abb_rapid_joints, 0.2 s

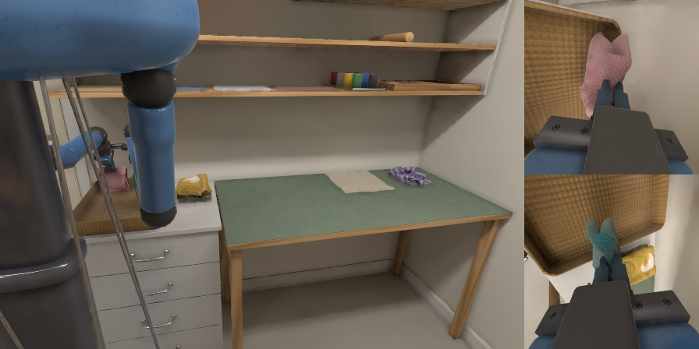R joints -17 7 123 -9 -101 -76, 523 -114 191, 50 0 -87, 87 -1 50, 9. L joints -13 43 54 -7 -64 103, 779 84 132, 54 0 -84, 84 -2 54, 9. Torso joints 701. Base. Camera -647 -311 620, 91 -21 -36, -22 -98 2
T_ROB_R: MoveAbsJ [-17.1,6.7,123.2,-8.6,-100.9,-76.1], vmax, fine, tool0;
T_ROB_R: g_MoveTo 9.5;
T_ROB_L: MoveAbsJ [-12.8,42.5,53.7,-7.4,-64.2,102.9], vmax, fine, tool0;
T_ROB_L: g_MoveTo 8.7;
Set_torso [701.3];
Set_base [0.0,0.0,0.0];

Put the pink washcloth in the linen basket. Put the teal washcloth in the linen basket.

T_ROB_R: MoveAbsJ [-17.1,6.7,123.3,-8.6,-100.9,-76.3], vmax, fine, tool0;
T_ROB_R: g_MoveTo 5.4;
T_ROB_L: MoveAbsJ [-13.1,39.2,57.1,-7.7,-64.3,103.4], vmax, fine, tool0;
T_ROB_L: g_MoveTo 4.2;
